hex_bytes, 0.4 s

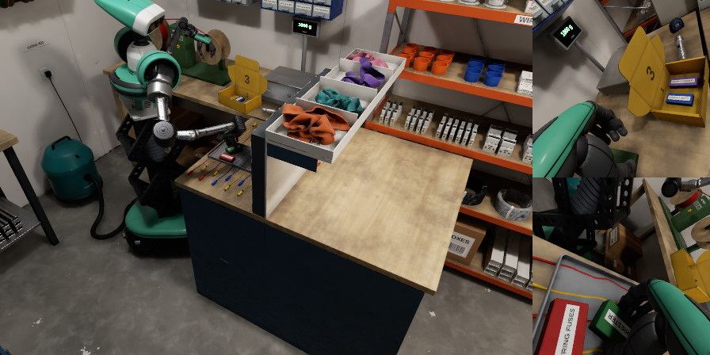R -156 1098 1585, 15 98 9, -57 1 82, 41, tips 16 17 124, 21 74 125, 4 74 125, -13 72 122, -28 71 110. L -343 882 2231, 7 100 1, -99 7 -12, 35, tips 15 -22 124, 21 -71 126, 4 -72 125, -12 -72 121, -27 -74 109. Base. Camera 1982, 1 63 78, 100 -1 0

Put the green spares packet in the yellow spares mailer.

74F8016347FF7FF7F4B86800800800800800800800800800800800800800800800800800800800800800A31800800800800800800800800800800800800800800800800800800
